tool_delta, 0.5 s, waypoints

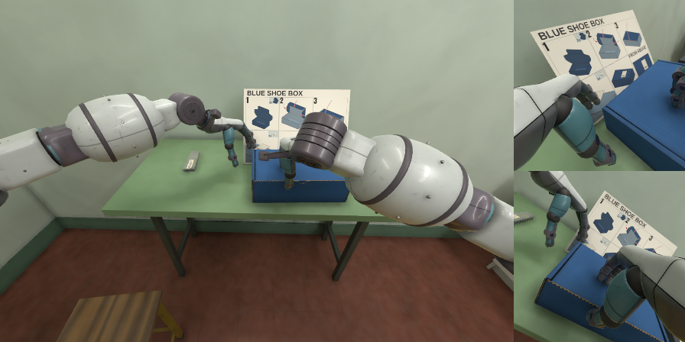R 92 369 478, 0 98 20, 1 -20 98, 63, tips 21 16 153, 30 99 154, 6 100 154. L -48 380 618, 37 92 -11, -46 8 -88, 99, tips 21 2 153, 30 -117 155, 6 -118 155. Base. Head 2 37. Camera 1254, 0 60 80, 100 0 0

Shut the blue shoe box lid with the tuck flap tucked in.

R490497476498500500479t500513500i500488500m500488500 L503498490499496505480t500489500i500512500m500512500 B500500500
